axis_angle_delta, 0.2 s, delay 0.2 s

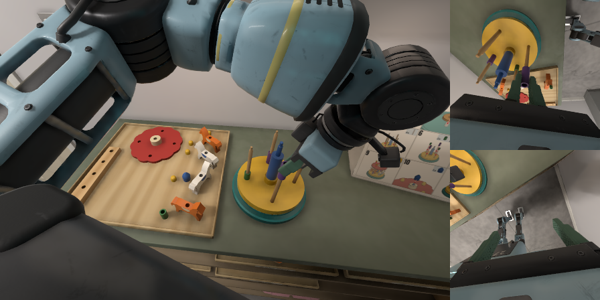R 300 -246 364, 0 0 -100, 0 -100 0, 110. L 444 4 199, 8 36 -93, -97 24 0, 16. Base. Head 23 46. Camera 176 31 490, 64 27 -72, 39 -92 0

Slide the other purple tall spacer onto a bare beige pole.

right position: 0.0 0.0 0.0
left position: 0.0 0.0 -4.2; gripper: 0.8
